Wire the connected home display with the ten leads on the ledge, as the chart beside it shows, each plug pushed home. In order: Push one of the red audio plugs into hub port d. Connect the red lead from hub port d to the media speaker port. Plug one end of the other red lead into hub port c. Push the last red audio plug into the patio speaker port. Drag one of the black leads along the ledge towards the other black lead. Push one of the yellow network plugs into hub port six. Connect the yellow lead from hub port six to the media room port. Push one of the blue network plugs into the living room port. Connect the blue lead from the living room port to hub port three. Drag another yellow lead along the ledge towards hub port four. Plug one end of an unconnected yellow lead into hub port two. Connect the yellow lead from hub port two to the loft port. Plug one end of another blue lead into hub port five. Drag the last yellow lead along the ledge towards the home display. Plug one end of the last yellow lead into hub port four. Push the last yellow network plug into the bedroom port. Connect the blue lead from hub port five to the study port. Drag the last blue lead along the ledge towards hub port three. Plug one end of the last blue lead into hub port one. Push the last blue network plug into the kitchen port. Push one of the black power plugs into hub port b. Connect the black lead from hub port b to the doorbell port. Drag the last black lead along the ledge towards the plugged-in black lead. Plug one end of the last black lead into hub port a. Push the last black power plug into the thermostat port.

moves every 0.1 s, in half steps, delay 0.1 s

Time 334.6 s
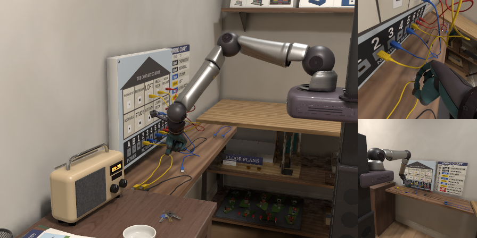C514 R493644665479598495529511595000t518538607i521551608m507545563r490543556l478542551e551527668

R528548550510494481500
R523540541507494483500
R519534534506496486500
R514526525505496490500
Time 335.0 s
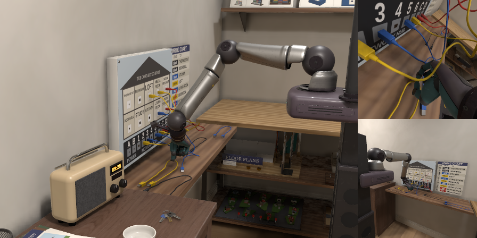C514 R497652673490600499526503596000t518538607i521551608m507545563r490543556l478542551e551533668

R510520518505498493500
R508514512503498495500
hold
hold
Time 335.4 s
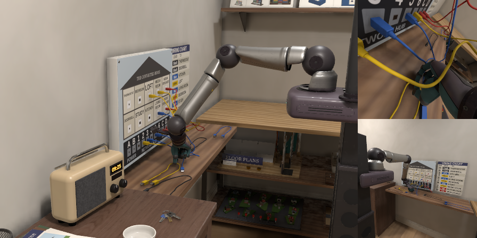C514 R499656676495600501525500597000t518538607i521551608m507545563r490543556l478542551e551536668

hold
hold
hold
R503498503
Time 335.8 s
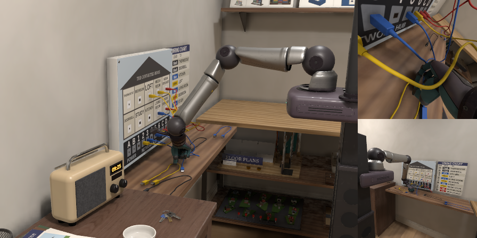C514 R499656677495600501525500597000t518538607i521551608m507545563r490543556l478542551e551537668

hold
hold
R503498503
hold
hold
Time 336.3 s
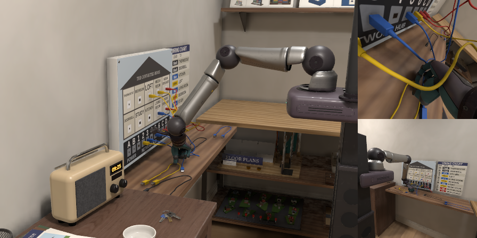C514 R499656677495600501525500597000t518538607i521551608m507545563r490543556l478542551e551536668

hold
Ri500493495
Rt500505497i500496497m500500502r500500501l501499501
Rt499497500i498505499m500499506r500497503l501498503
Rt499491501i497514500m500497508r500498506l500499505
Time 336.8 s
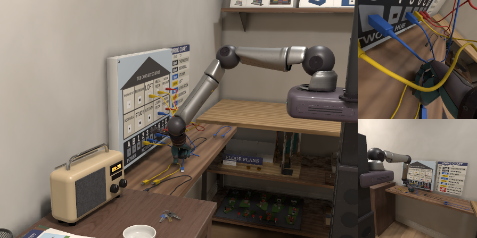C514 R499656677495600501525500597000t518537606i520553607m507544567r490541558l479540553e551536668

Rt499489500i497516500m500499508l501498507
Rt500492500m499500506r500500503l500499505
Ri499504500r500500502l501499503
Rr500500502
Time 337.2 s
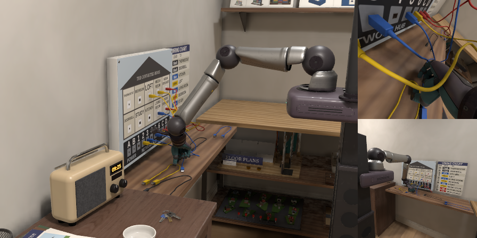C514 R499656677495600501525500597013t517527606i517567608m506543574r490540563l479539559e551536668

Rt499496500i499503500r500500502
R499498496t498486505i498515505r500500502
R498496491t497481512i498517511r500500502
R495492486
R494490484t497493506i500508506r500500501
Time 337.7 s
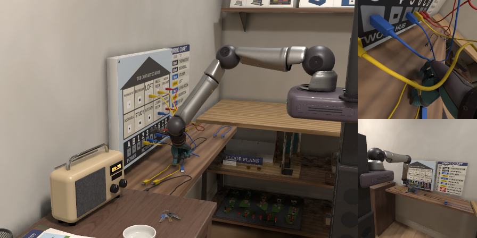C514 R499655676495600502525500597033t515514614i515581616m506543574r490540565l479539559e550536668

R493490480t498493503i500505503
R493486480t498493502i500504502
R493478483t499494501
R494470484t502499500i500499500
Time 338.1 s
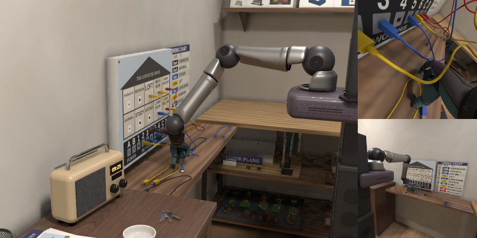C514 R497653673495600501525500597045t512506619i515588620m506543574r490540566l479539559e550535666

R495462486t503501499i500498499
R494458484t502502499
R492450485
R492446485
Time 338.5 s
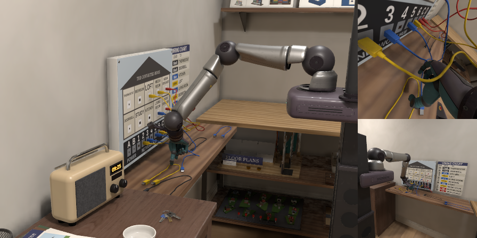C514 R496647671495600501525500597043t515507618i515586620m506543574r490540566l479539559e550530665

R495448488
R498458489
R499474493
R500486497
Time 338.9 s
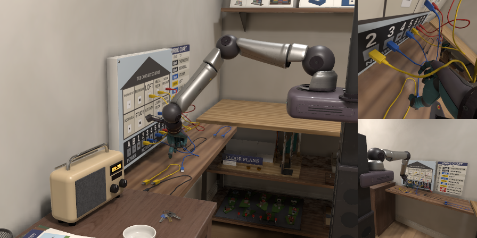C514 R495639669495600501525500597043t515507618i515586619m506543574r490540566l479539559e550525665

hold
hold
hold
R498498489
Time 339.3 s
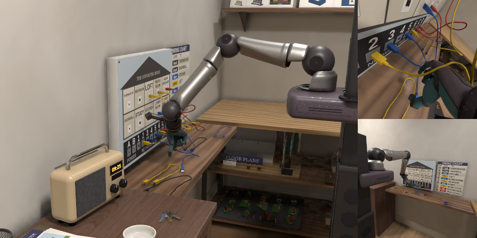C514 R494638668495600501525500597043t515507618i515586619m506543574r490540566l479539559e550525665

R495498473501498501500
R487496450501492504500
R483494432502486509500
R482490420502478514500
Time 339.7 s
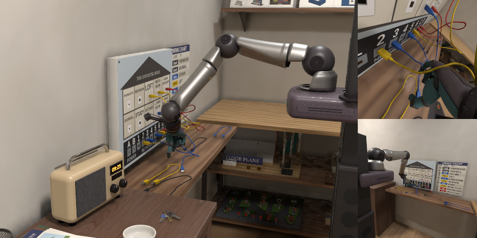C514 R492638662493600502521500598043t515507618i515586619m506543574r490540566l479539559e549525661

R482488414502472520500
R485486420502466523500
R487486428500464524500
R489484437500462524500
